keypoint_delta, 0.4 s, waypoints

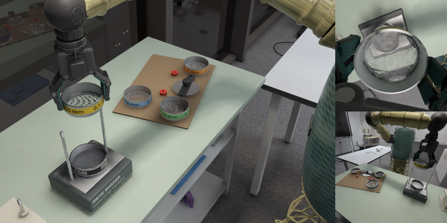R -207 569 743, 1 100 0, 94 -1 33, 101. Base. Camera 860, 0 64 77, 100 -1 0

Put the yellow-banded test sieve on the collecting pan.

R496505485506499501490501499 B500500500
